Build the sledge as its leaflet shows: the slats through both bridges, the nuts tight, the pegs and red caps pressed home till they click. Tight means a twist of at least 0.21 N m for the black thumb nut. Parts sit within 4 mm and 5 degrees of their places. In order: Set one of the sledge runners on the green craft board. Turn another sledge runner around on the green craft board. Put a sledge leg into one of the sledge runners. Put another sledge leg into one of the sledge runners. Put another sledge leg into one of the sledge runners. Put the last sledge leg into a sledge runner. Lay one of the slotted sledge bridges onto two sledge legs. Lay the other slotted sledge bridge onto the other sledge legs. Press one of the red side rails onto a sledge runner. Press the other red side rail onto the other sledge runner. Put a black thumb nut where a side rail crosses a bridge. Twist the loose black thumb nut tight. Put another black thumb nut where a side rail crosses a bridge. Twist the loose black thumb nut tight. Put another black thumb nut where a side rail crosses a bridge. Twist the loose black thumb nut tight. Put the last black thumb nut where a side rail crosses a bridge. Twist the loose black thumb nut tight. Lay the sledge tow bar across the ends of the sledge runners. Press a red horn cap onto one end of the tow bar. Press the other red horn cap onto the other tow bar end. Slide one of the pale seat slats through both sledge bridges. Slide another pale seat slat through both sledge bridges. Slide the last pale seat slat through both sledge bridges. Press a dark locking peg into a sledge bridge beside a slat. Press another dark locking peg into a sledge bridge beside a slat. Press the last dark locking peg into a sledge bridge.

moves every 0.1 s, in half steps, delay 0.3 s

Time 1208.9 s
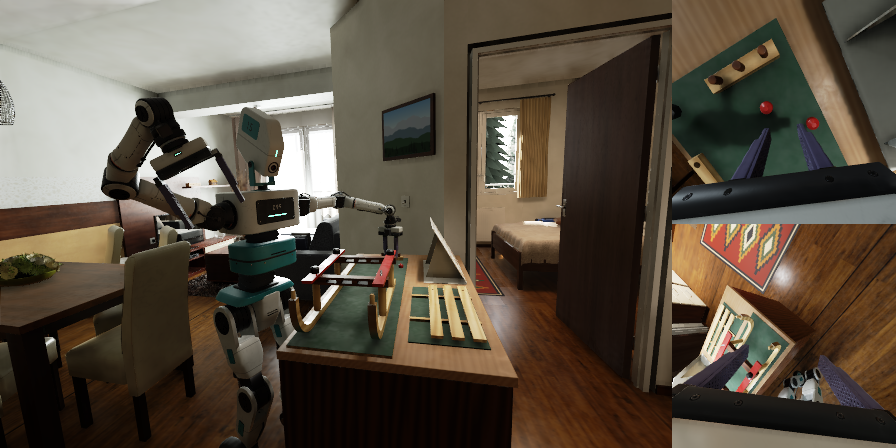C508 R425517441540591510411542481128e346492474 L573610676500600500581500442049e501527692

B500500525
R502500501 L499500502500498500500 B500500542
R504500501 L499502504 B500500555
B500500562
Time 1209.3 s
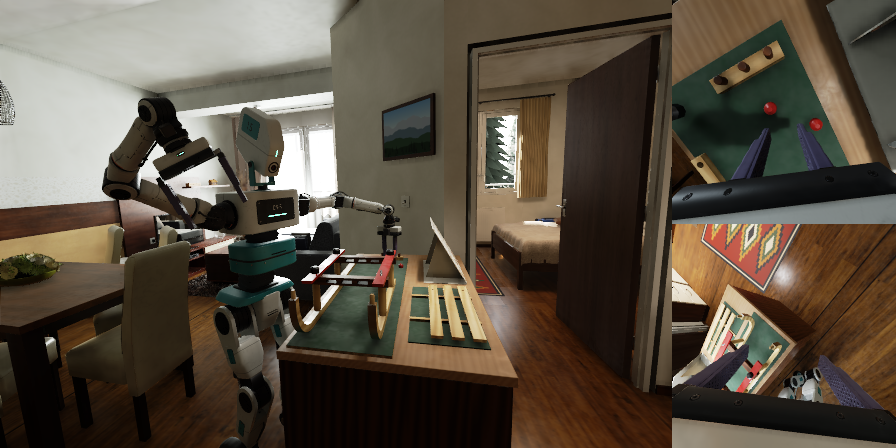C508 R430517442540591511412542478128e350492472 L570610682500600500583500444049e497527695

B500500562
B500500556
R500500500 B500500545
B500500529
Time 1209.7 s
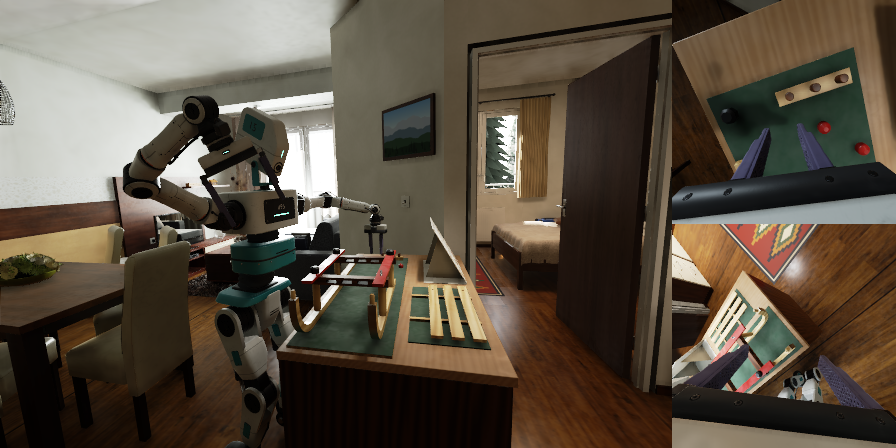C508 R453517447538591517416541465128e366492465 L553610707500600500591500459049e482527706

R498500499 L501498498 B500500512
R497500497 L503498497
hold
L500500500
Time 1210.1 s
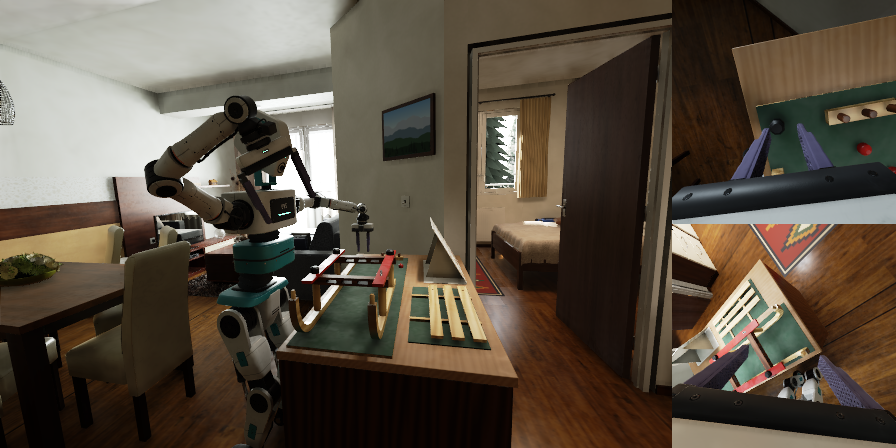C508 R470517454535591522421541455128e384492460 L538611723500600500595500470049e465527715

hold
hold
hold
hold
hold
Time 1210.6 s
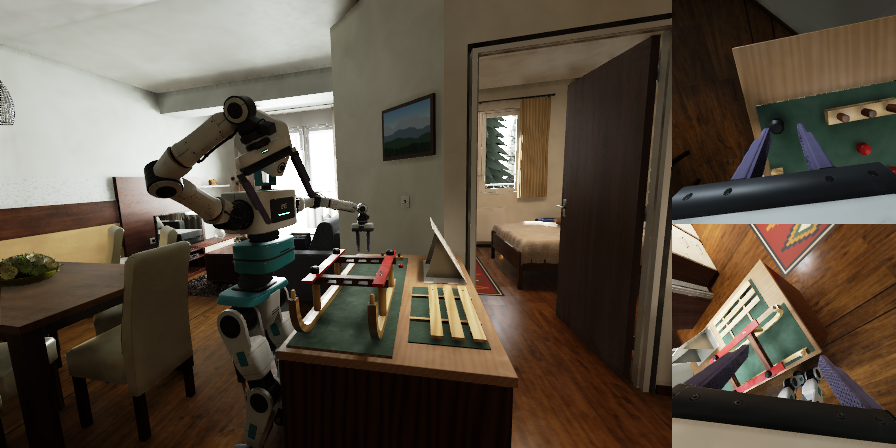C508 R469516453535591522421542455128e384492460 L539610723500600500595500470049e465527715

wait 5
L491510501
L484520505500502500500
L484532505
L489540503
L496538501
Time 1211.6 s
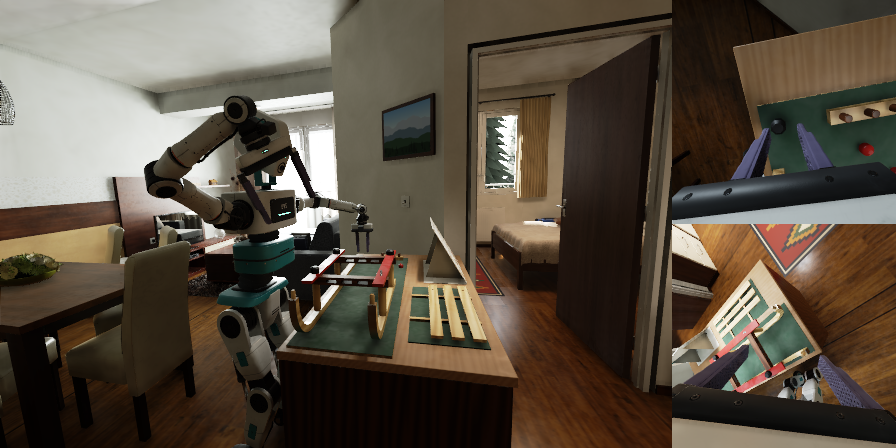C508 R470517453535591522421542455128e384492460 L537612723500600500595500470049e465527715

L497532501
L500518500
hold
hold
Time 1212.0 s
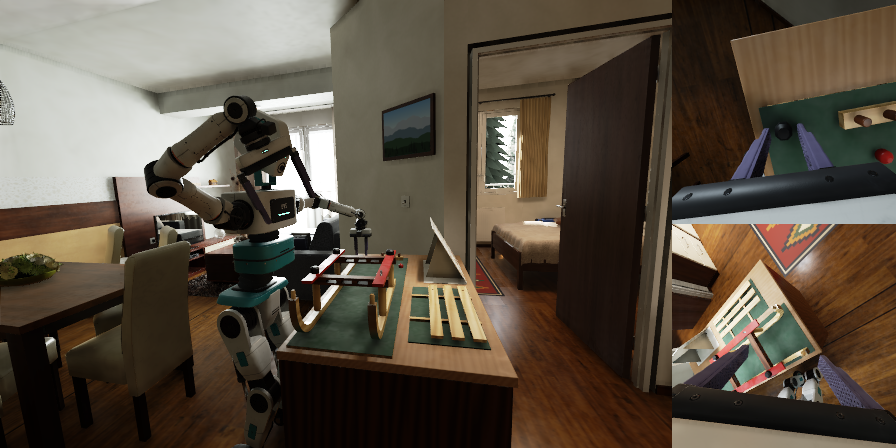C508 R470517453535591522421542455128e384492460 L535620724500600500595500469049e464527715

L500498500498500499460
L500500500498500499460
L499500502500500500460
hold
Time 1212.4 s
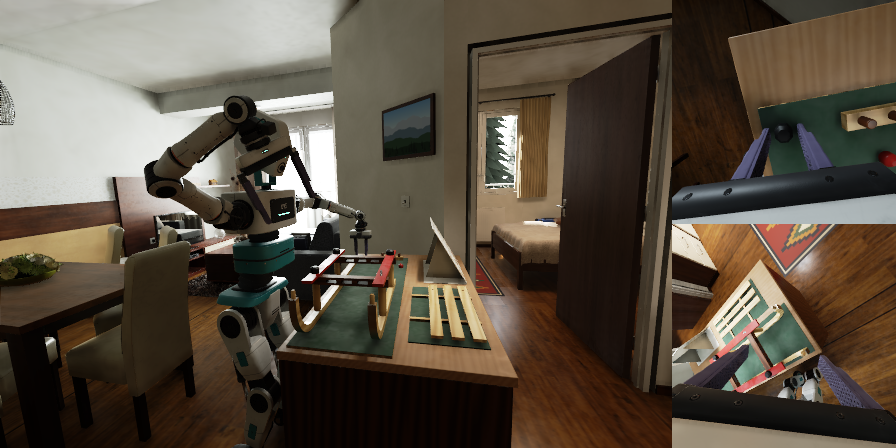C508 R470517453535591522421542455128e384492460 L535621724500600500595500469049e465527715

L500500500500500500460
hold
hold
hold
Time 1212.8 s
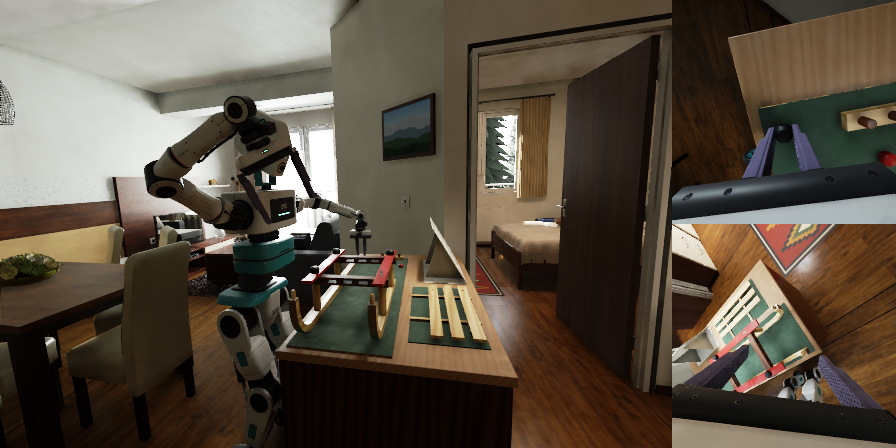C508 R470517453535591522421542455128e384492460 L535621724500600500595500469030e465527715

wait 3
L503478484500496500500
L505458464500488500500
L506454435500480500500
L508460410499472502500
L511462399499468502500
L513464395499468502500
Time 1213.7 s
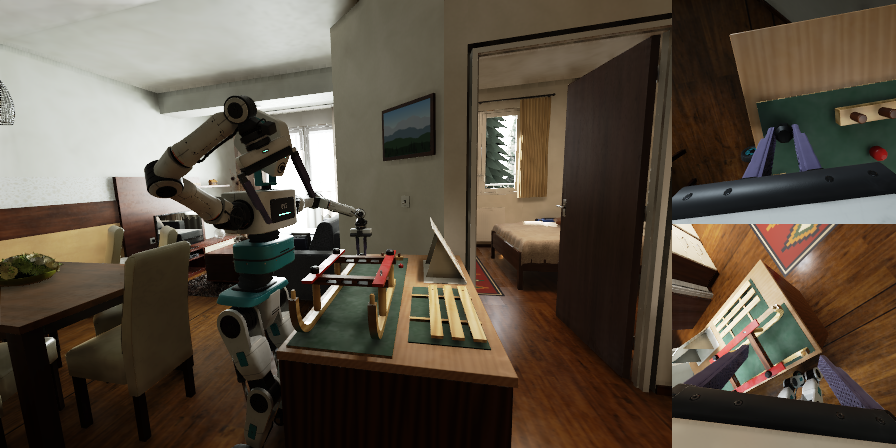C508 R470516453535591522421542455128e384492460 L536617720501600500596499473030e464527716

L513464395500468500500
L512464397498466499500
L512464397497466501500
L512464397497466501500
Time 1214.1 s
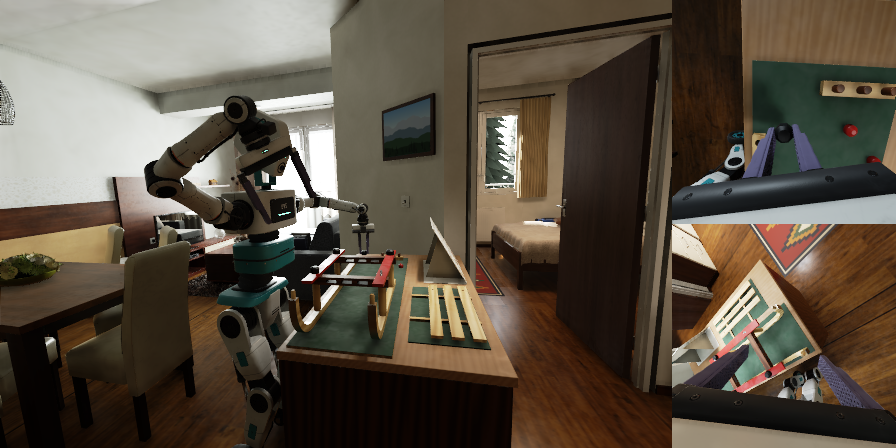C508 R470517453535591522421542455128e384492460 L538608699500600500600500496030e466526715

L512464397500466500500
L510464396500468500500e558500470
L510464396500468500500e562496463
L512464397498466499500e563494459
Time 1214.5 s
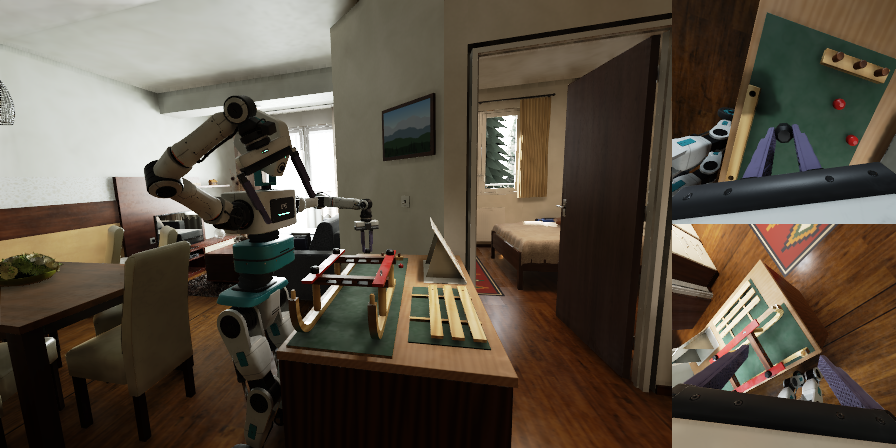C508 R470517453535591522421541455128e384492460 L541599673500600500597500525030e477528710

L512466397498466499500
L512464397499466502500
L512464397499468502500
L512464397498468499500
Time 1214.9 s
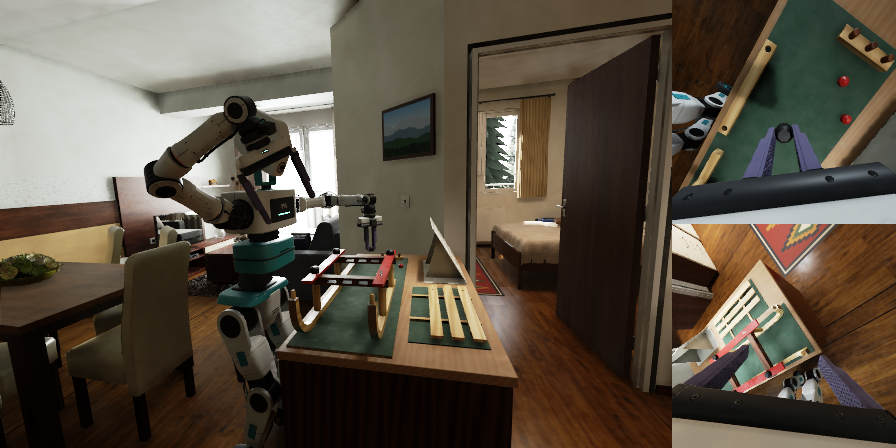C508 R470517453535591522421542455128e384492460 L543592653501600500589499545030e487527703

L513464395499466497500
L512464397500466500500
L512464397500468500500e548478415
L512464397498468499500e539474416
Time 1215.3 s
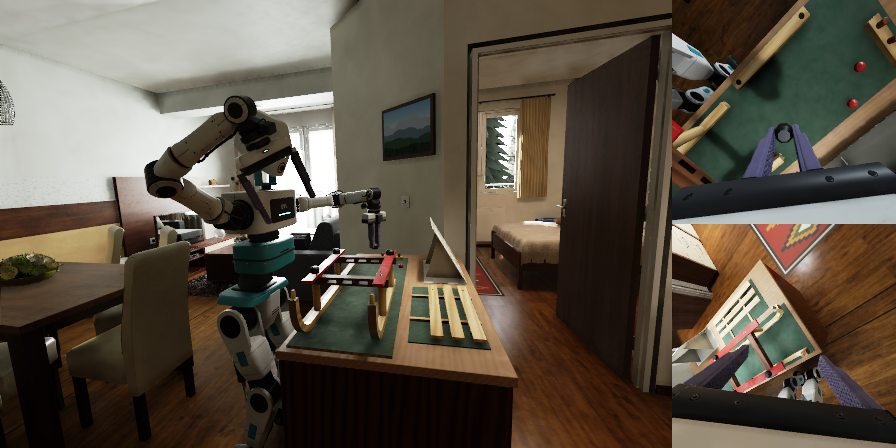C508 R470517453535591522421541455128e384492460 L546584629500600500575500566030e501526690

L512464397499466497500
L512464397501466498500
L513468395500468500500
L513476393498468499500
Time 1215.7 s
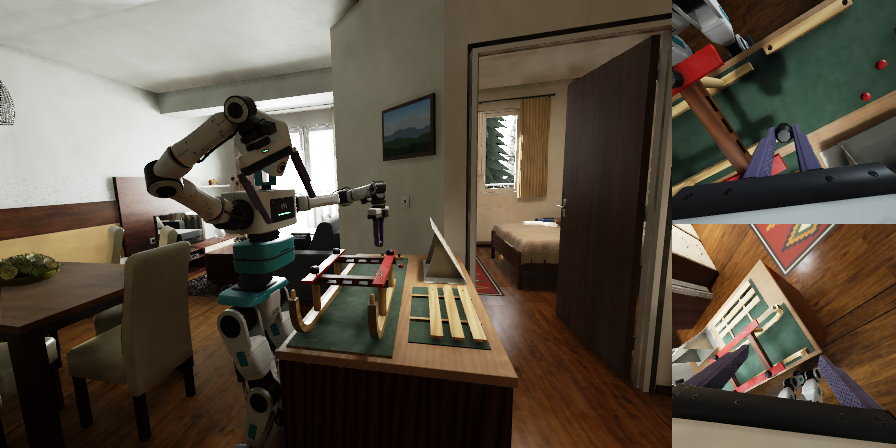C508 R470517453535591522421541455128e384492460 L548576606500600500556500583030e512521671

L513486393499466497500
L511496399499468497500
L509502419499474497500
L510502442499482497500
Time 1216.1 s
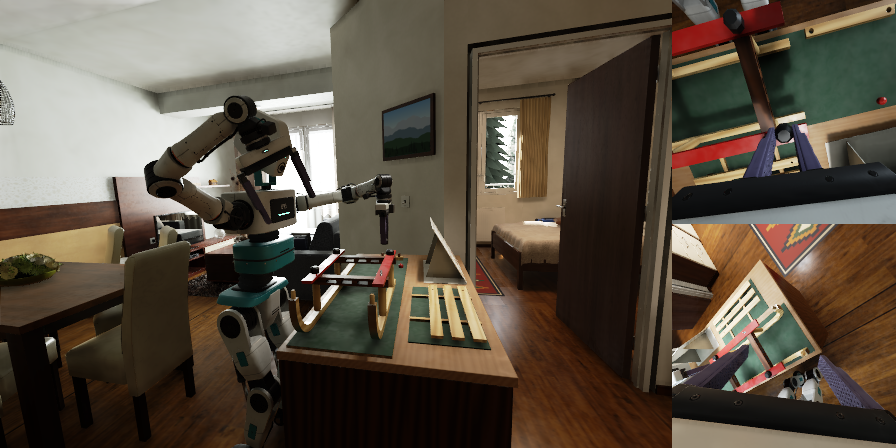C508 R470517453535591522421541455128e384492460 L551569583499600500533500594030e517517648

L507500471
L502500492500498500500
hold
hold
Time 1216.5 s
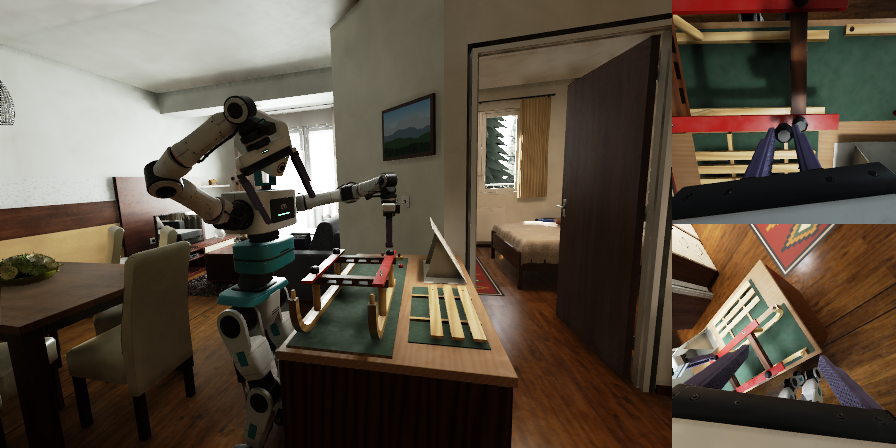C508 R470517453535591522421541455128e384492460 L553568565500600500513500599030e516515629

B500500499
B500500491
B500500477
L499498497 B500500462
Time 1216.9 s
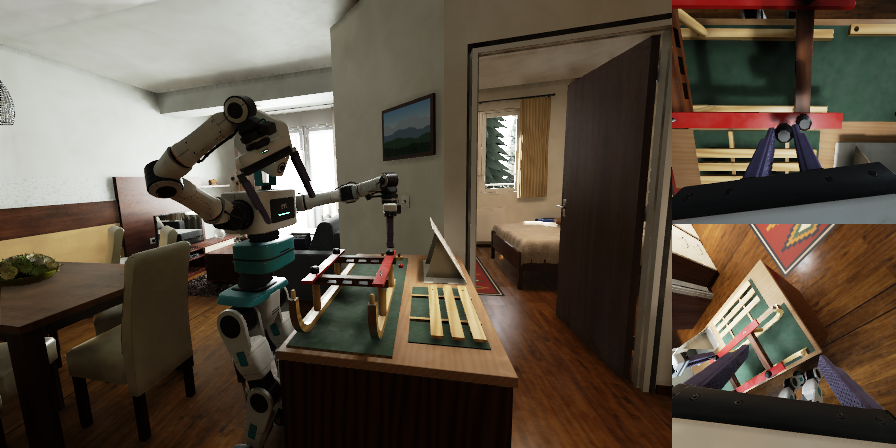C508 R470517453535591522421542455128e384492460 L553568564500600500512500599030e516515627

R497500497 B500500449
R496500499 L499498497501500498500 B500500439
R496500499 L499500497 B500500433
B500500432
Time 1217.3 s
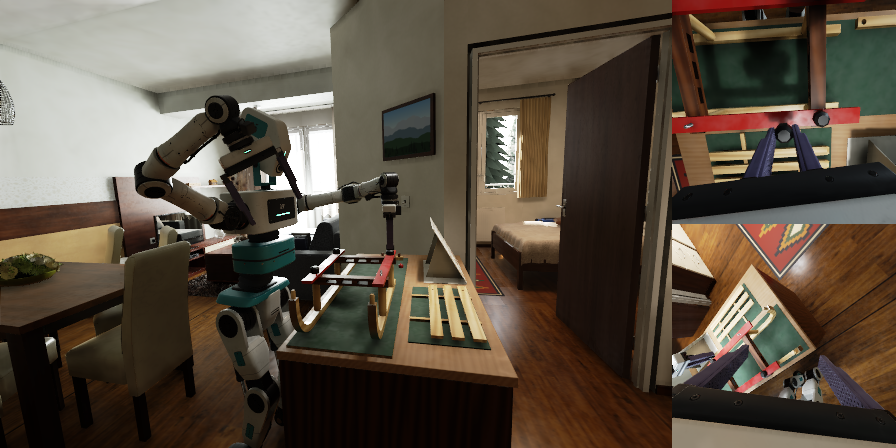C508 R454517447538591518417542464128e370492463 L550568548500600500523500597030e519515615

B500500435
B500500442
B500500453
L501500503 B500500467
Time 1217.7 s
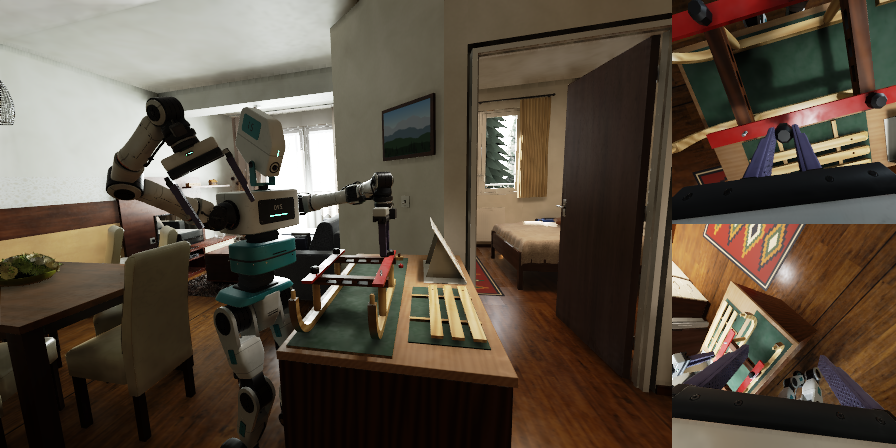C508 R424517441541591510411542482128e345493474 L538568520501600501542499591030e522515592

R504500501 B500500482
hold
R504500501 L503500503
hold
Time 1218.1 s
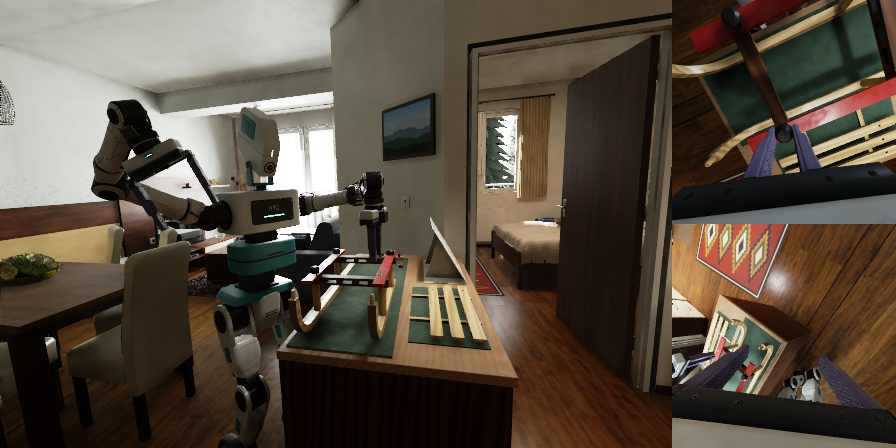C508 R408517440542591505410542491128e334493481 L530568507501600501552499586030e522515580

L500500500
hold
hold
hold
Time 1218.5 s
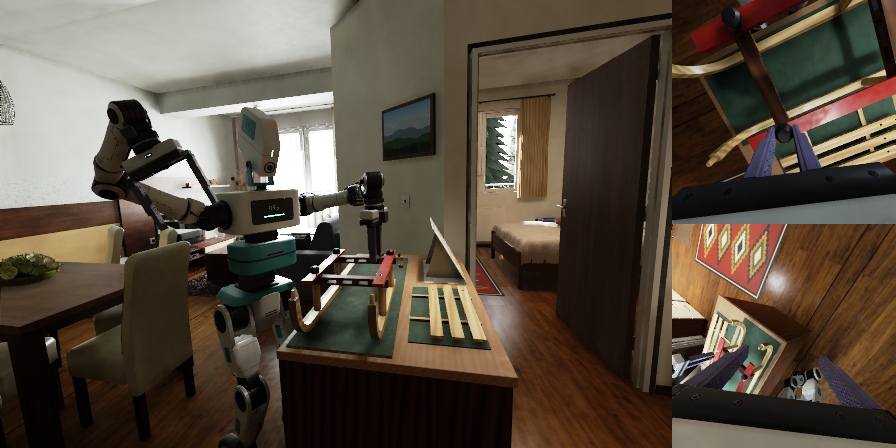C508 R408517440541591505409542491128e333492481 L530568507501600500552500586030e522515580

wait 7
L507508498
L514516496
L516520495
L517520493
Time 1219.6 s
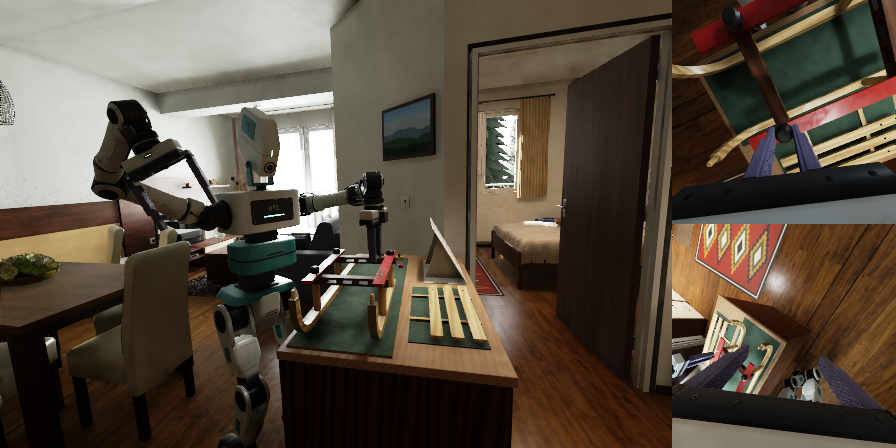C508 R408517440541591505409542491128e333492482 L530568507501600500552499585030e522515580

L514520494
L509518497
L505516497
L501514498
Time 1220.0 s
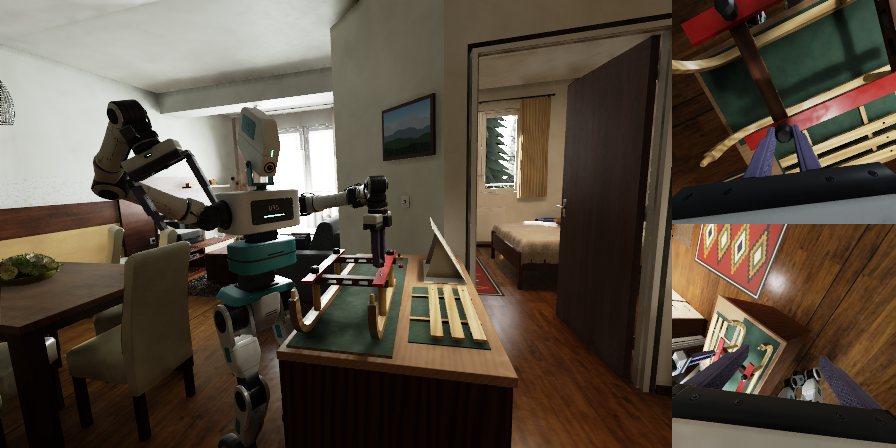C508 R408517440541591505409542491128e333492482 L533572505500600500552499585030e521517578

hold
hold
hold
L498500499
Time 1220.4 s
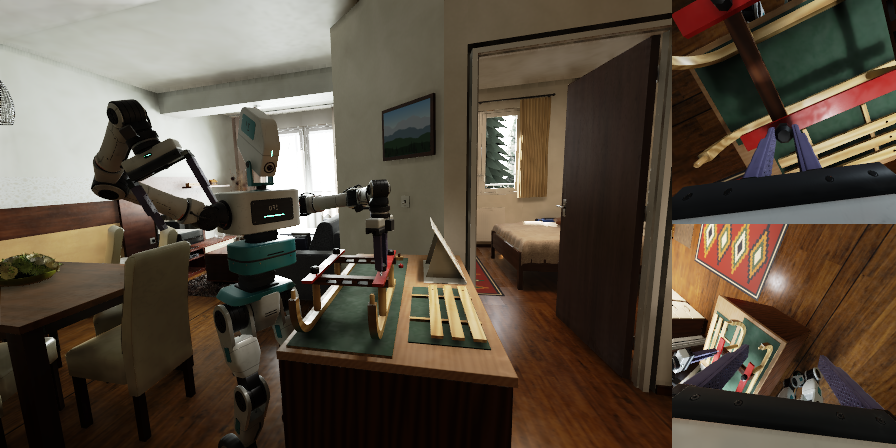C508 R408516440541591505409542491128e333492482 L535575505501600500552499585030e521518578

L498492499
L500488500
L500490500
hold
hold
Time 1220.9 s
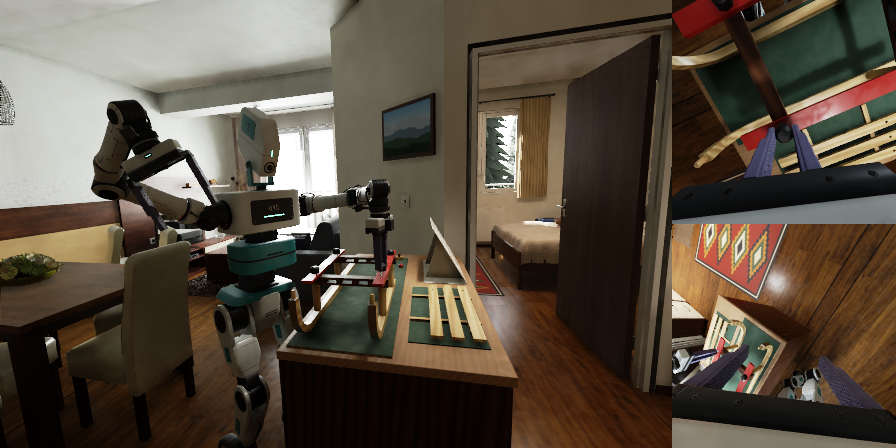C508 R408517440541591505409542491128e333492482 L535574505501600500552499585030e521518578

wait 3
L502504501
L503510499
L503514499
L500512500
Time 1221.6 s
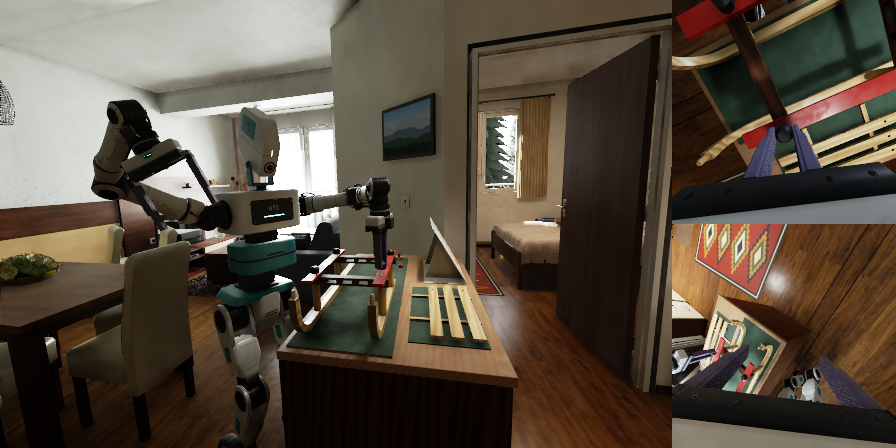C508 R408517440541591505409542491128e333492482 L535573505501600500552499585030e521517578

L500508500
hold
hold
L497498501
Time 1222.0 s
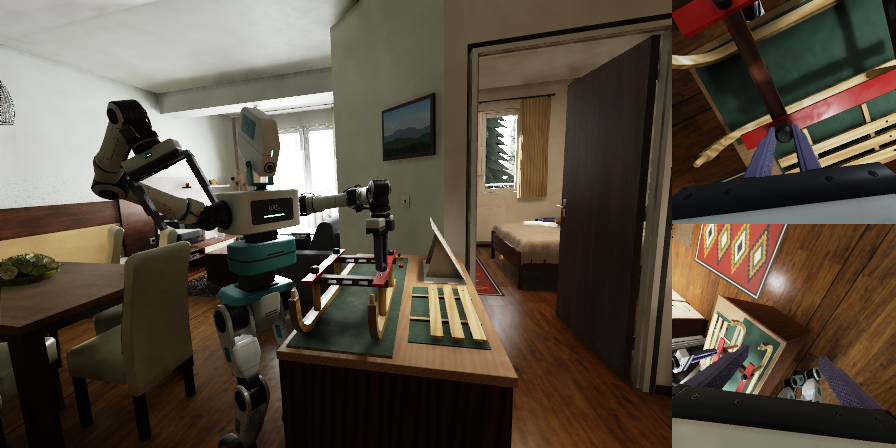C508 R408517440541591505409542491128e333492482 L535575505501600500552499585030e521518578

L497490501
L498488499
L498490499
hold
hold
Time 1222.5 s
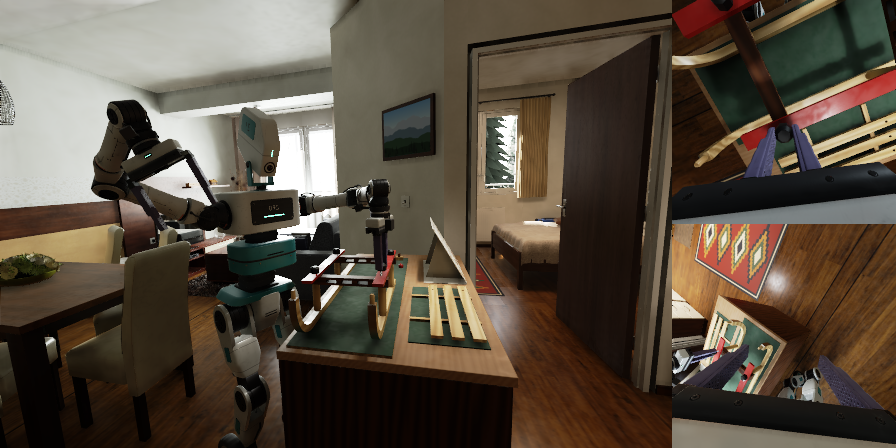C508 R408517440541591505409542491128e333492481 L535574505501600500552499585030e521518578

hold
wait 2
L502506501
L504514501
L502516501
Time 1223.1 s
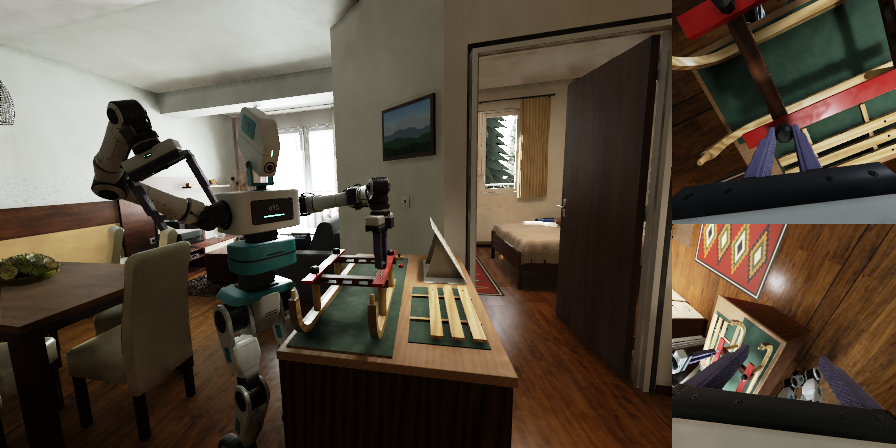C508 R408517440541591505409542491128e333492482 L535573505501600500552499585030e521517578

L500514500
hold
L500510500501500503500
hold
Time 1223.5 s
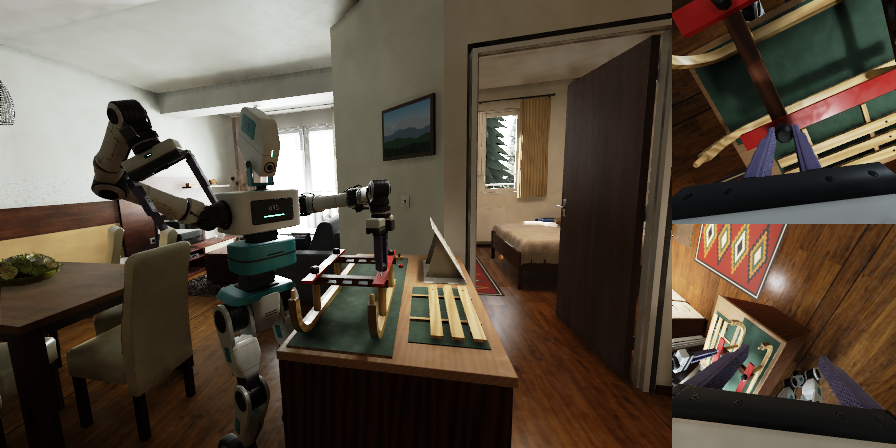C508 R408516440541591505409542491128e333492482 L535575505501600500552499585030e521518578

hold
L498500499
L498492499
L498488499
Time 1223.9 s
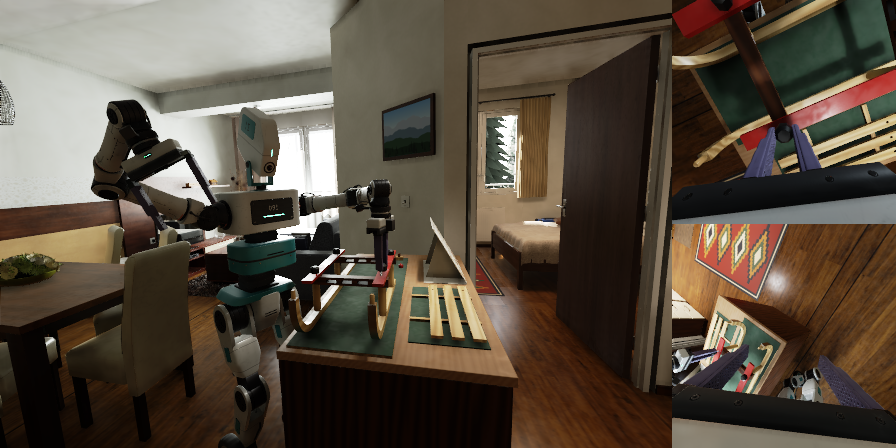C508 R408517440541591505409542491128e333492481 L535575505500600500552500586030e521518578

hold
L500496500
L500498500
hold
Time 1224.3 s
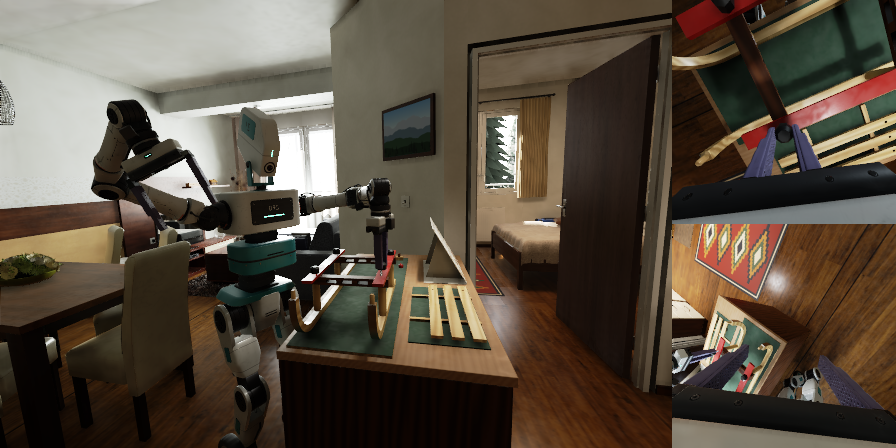C508 R408517440541591505409542491128e333492482 L535573505500600501552500585030e521518577

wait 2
L503506499
L503512499499500497500
L501514498
L500512500
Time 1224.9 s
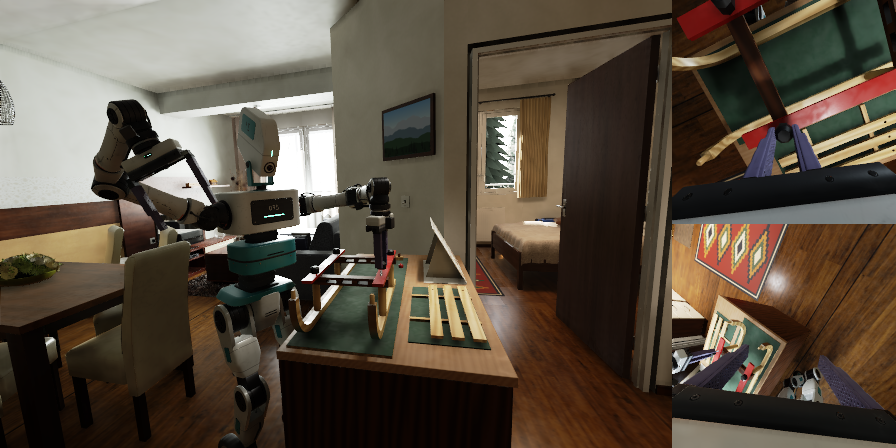C508 R408517440541591505409542491128e333492482 L535573505500600501552500585030e521517577

L500510500
hold
hold
L498500499
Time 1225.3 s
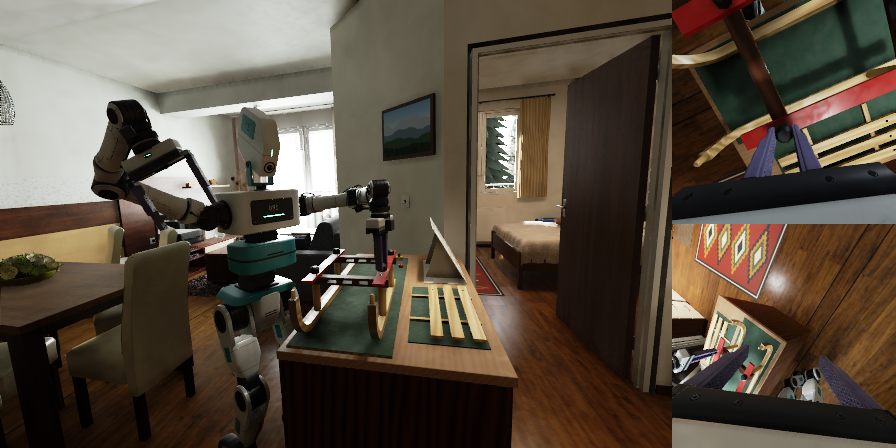C508 R408516440541591505409542491128e333492482 L535575505501600500552500585030e521518578

L497492501
L497488501
L497490501
hold
hold
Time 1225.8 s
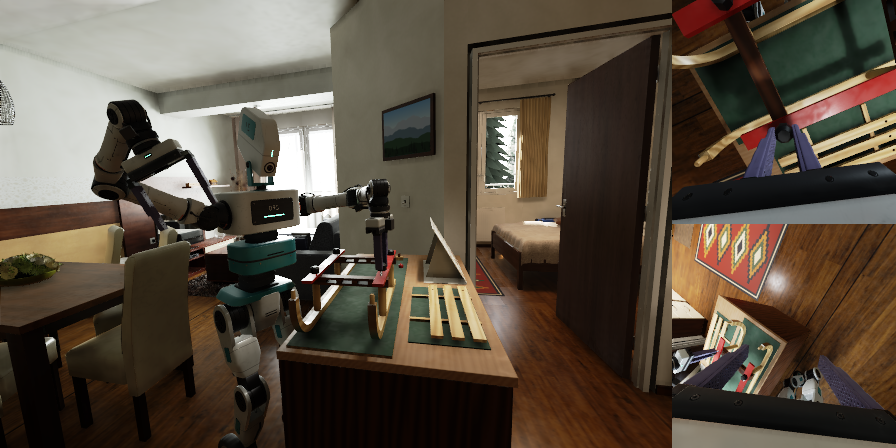C508 R408517440541591505409542491128e333492482 L535574505501600500552499586030e521518578

hold
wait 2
L503504499
L505510497499500502500
L503514497
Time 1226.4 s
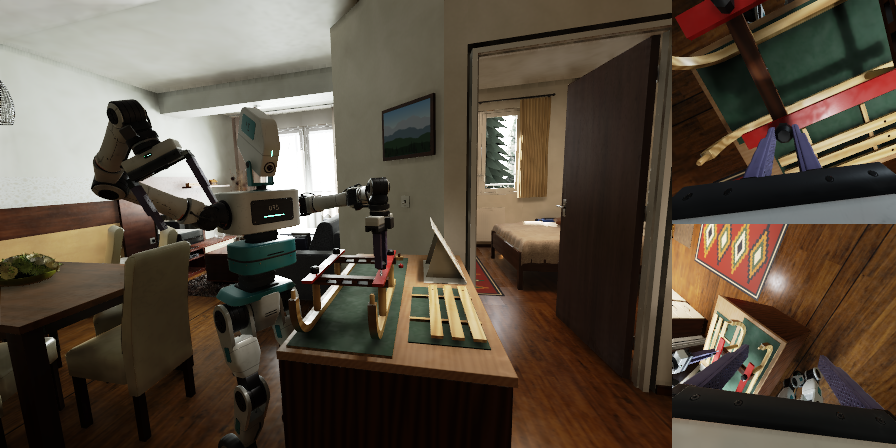C508 R408517440541591505409542491128e333492482 L535573505501600500552500585030e521517578

L501512498
L500508500
hold
L500508500502500501500
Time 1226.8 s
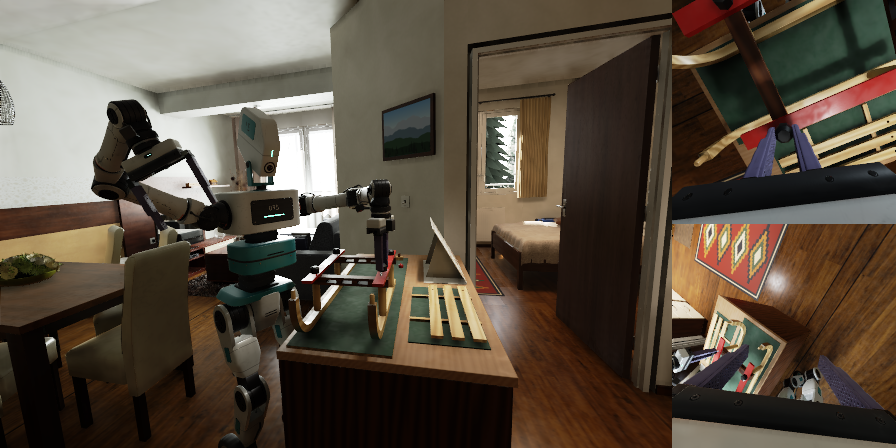C508 R408517440541591505409542491128e333492482 L535575505500600500552500585030e521518578

hold
hold
L499498502
L497490501
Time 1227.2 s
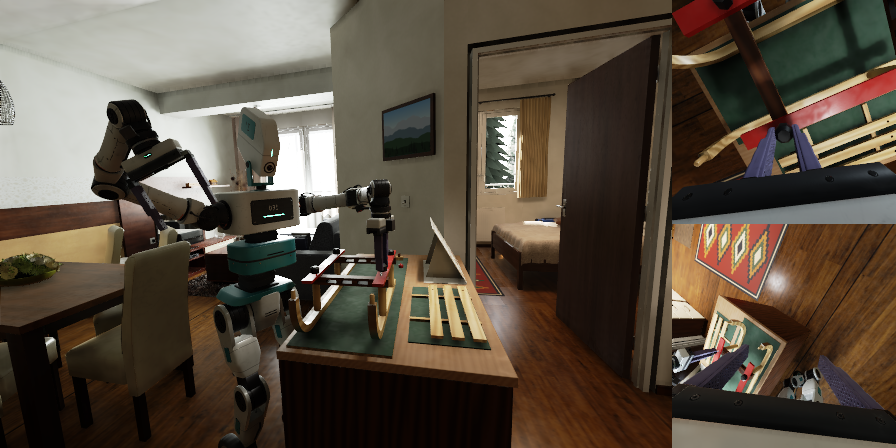C508 R408517440541591505409542491128e333492481 L535575505500600500552500585030e521518578

L499488502
L499490502
hold
hold
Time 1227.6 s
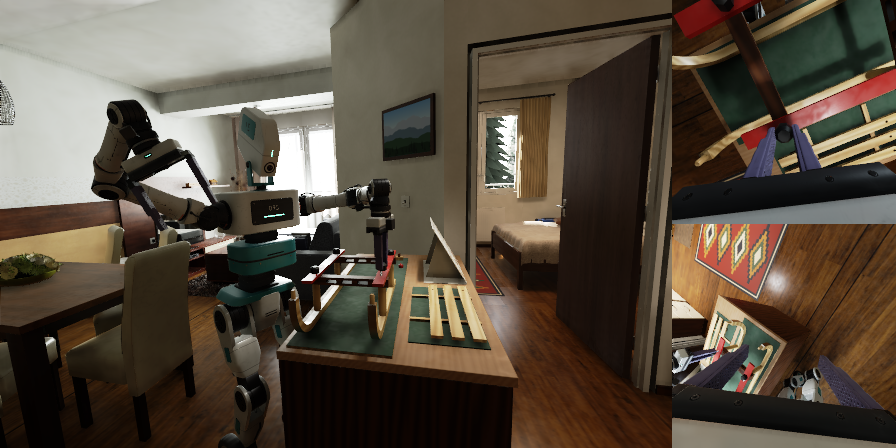C508 R408517440541591505409542491128e333492482 L535574505500600500552500585030e521518578

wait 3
L501506498
L501512496
L501516498
L500514500
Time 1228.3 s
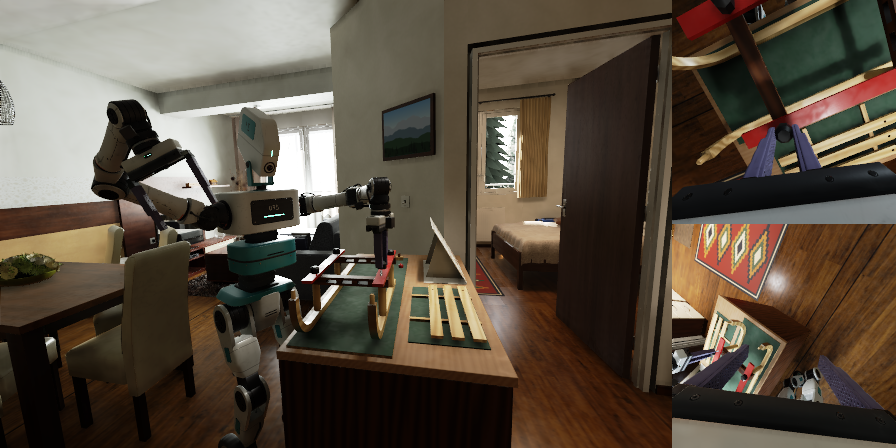C508 R408517440541591505409542491128e333492482 L535573505500600500552500585030e521517577

hold
L500510500500500500500
hold
hold
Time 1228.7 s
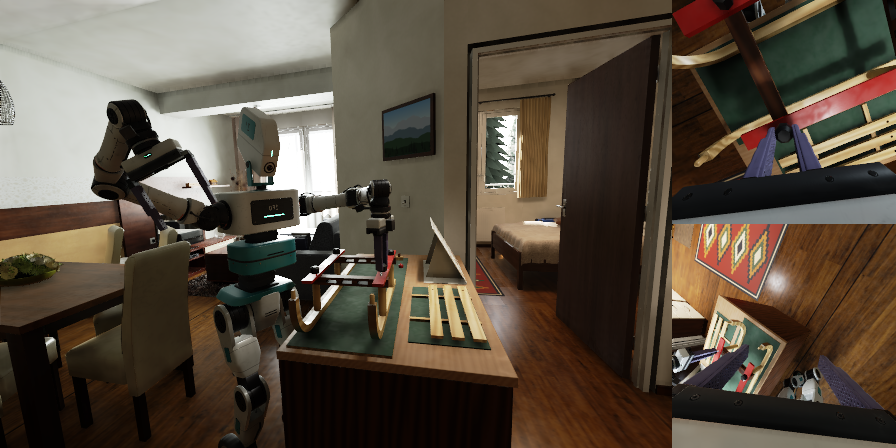C508 R408516440541591505409542491128e333492482 L535575504500600500552500585030e521518577

L499500502
L499492504
L499488502
L498490499
L498496499
hold
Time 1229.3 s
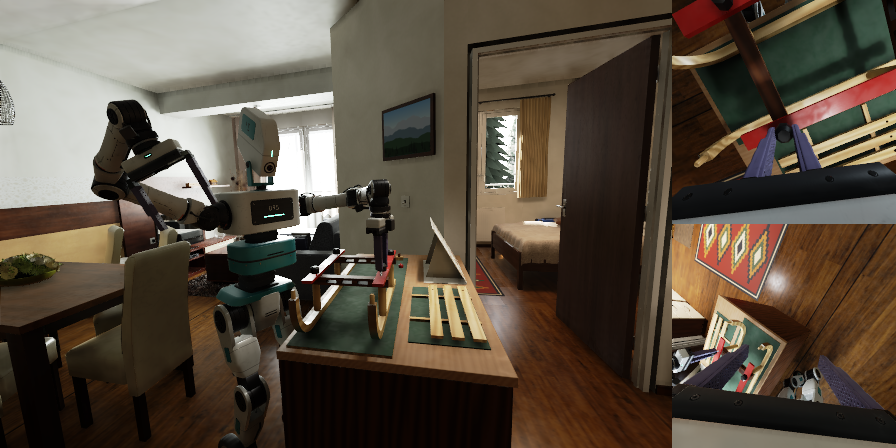C508 R408517440541591505409542491128e333492482 L535574505500600500552500585030e521518578

hold
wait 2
L503504499
L504510499
L503514499501500498500
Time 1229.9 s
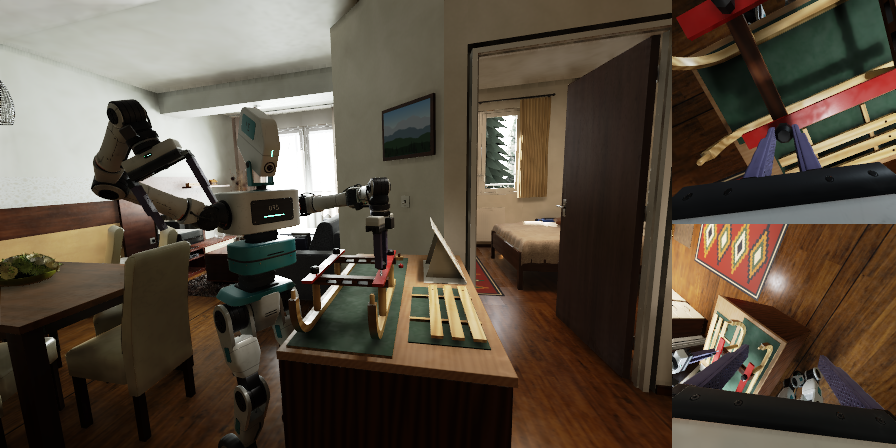C508 R408517440541591505409542491128e333492482 L535573505500600500552500585030e521517578

L502512501
L500508500
hold
hold
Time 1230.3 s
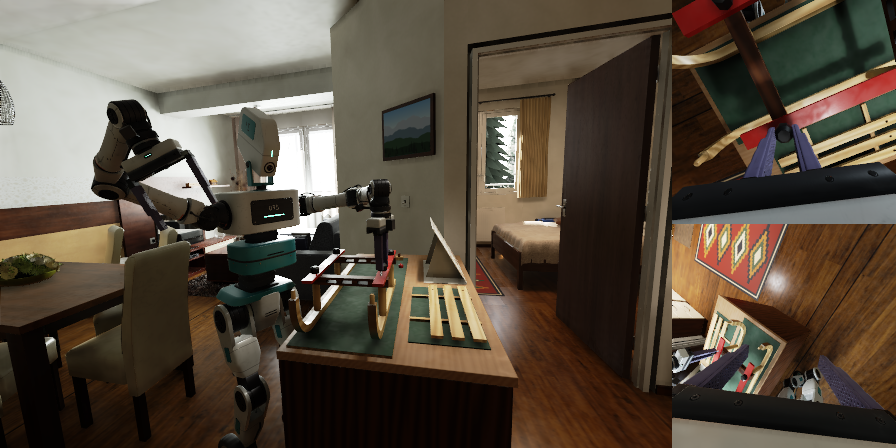C508 R408517440541591505409542491128e333492482 L535575505501600500552499585030e521518578

L497498501
L497490501
L499488502
L497490501
hold
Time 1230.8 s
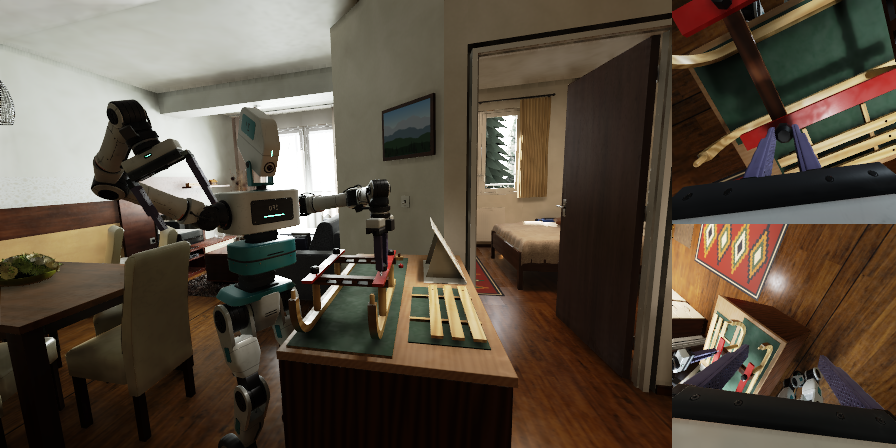C508 R408517440541591505409542491128e333492481 L535575505501600500552499585030e521518578

hold
hold
hold
hold
L503506499499500502500
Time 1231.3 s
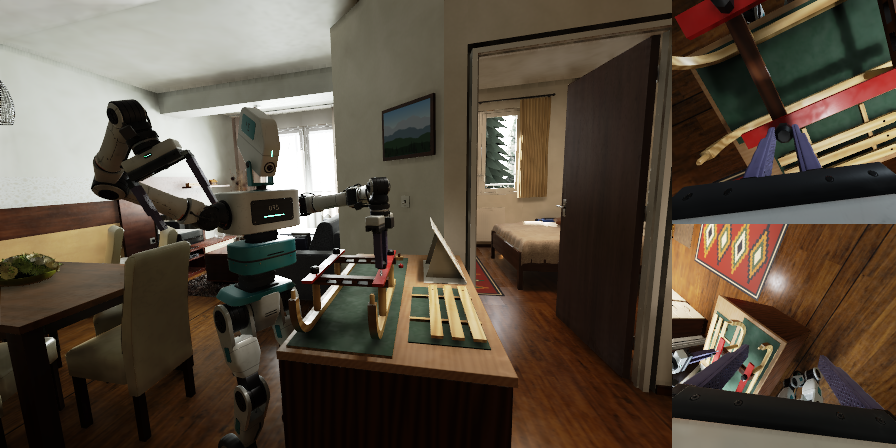C508 R408517440541591505409542491128e333492482 L535573505501600500552499585030e521517578

L503512497
L501514496
L501514498
hold
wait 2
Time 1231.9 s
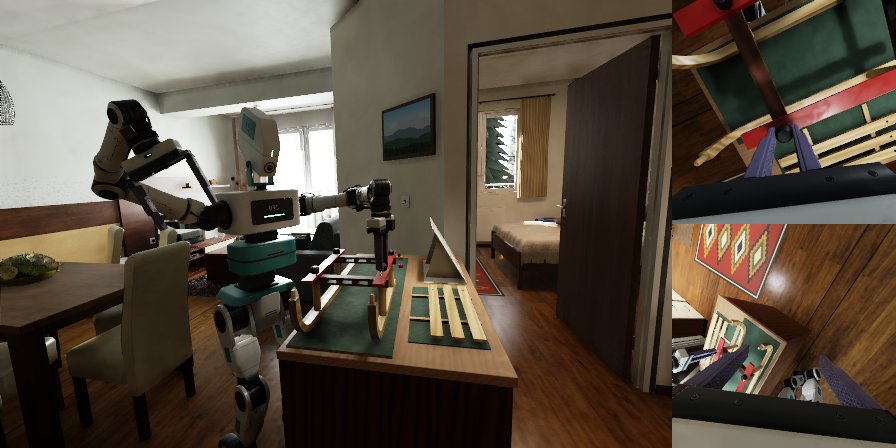C508 R408517440541591505409542491128e333492482 L535575504500600500552500585030e521518577

L499500502
L497490503
L497488501
L500490500
L500496500
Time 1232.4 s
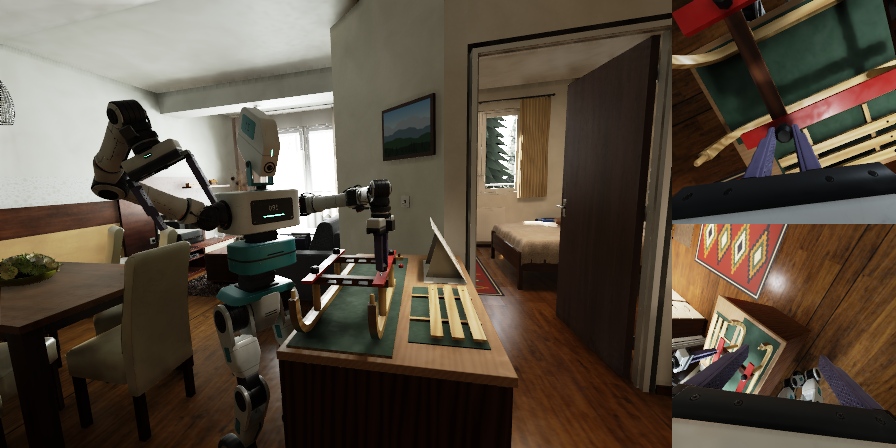C508 R408517440541591505409542491128e333492481 L535575505500600500552500585030e521518578

hold
hold
hold
hold
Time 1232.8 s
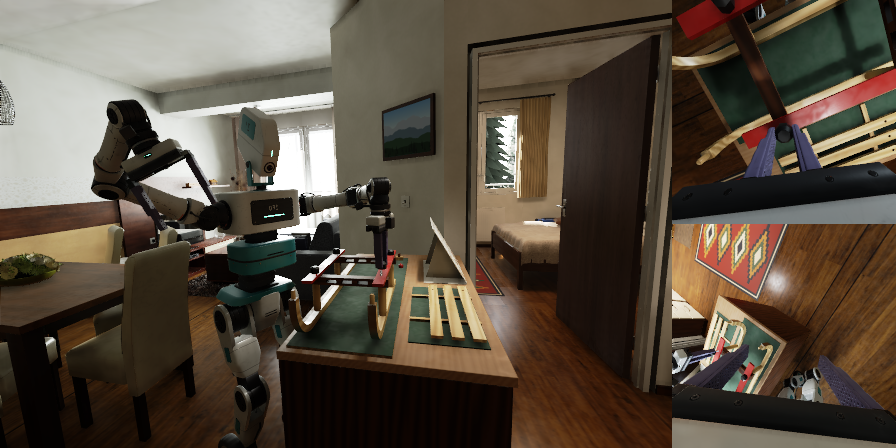C508 R408517440541591505409542491128e333492482 L535573505500600500552500585030e521517578

L502506501
L504512499
L503514499
L500512500
L498508499
hold
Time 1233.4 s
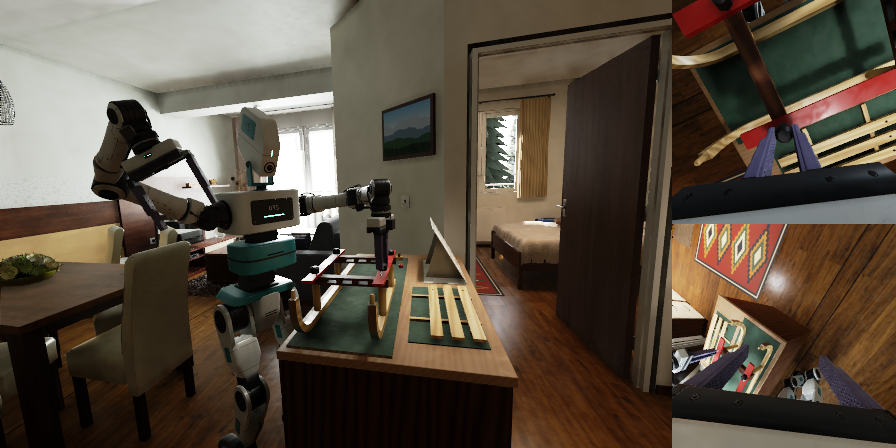C508 R408517440541591505409542491128e333492482 L536575505500600500552500586030e521518578

hold
L497498501
L497490501
L497488501
L497492501
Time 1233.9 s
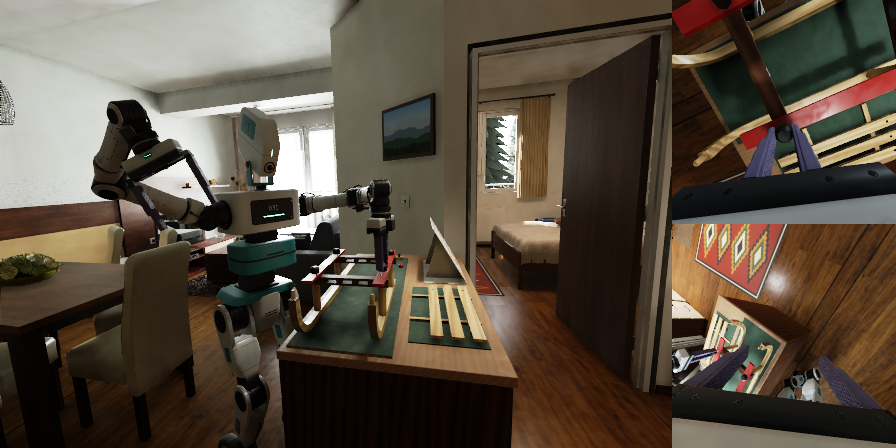C508 R408517440541591505409542491128e333492482 L535575505500600500552500585030e521518578

L500496500
hold
hold
hold
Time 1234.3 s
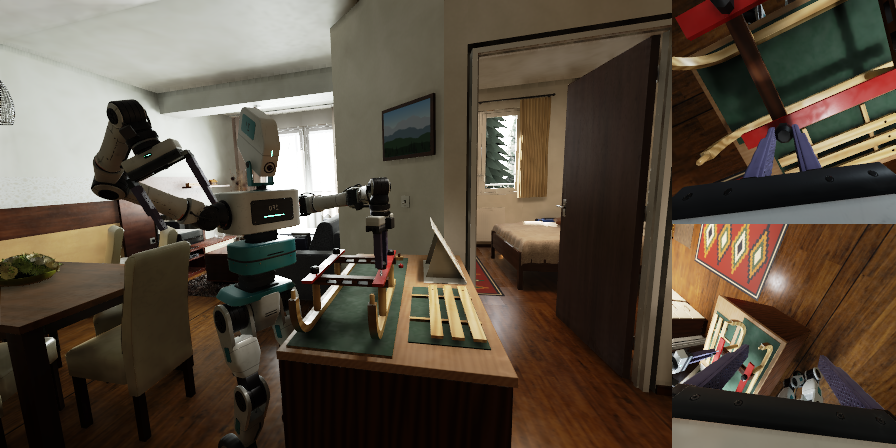C508 R408517440541591505409542491128e333492482 L535573505500600500552500585030e521517578

hold
L492498506
L484498510
L482498511
L484498510
L489500507
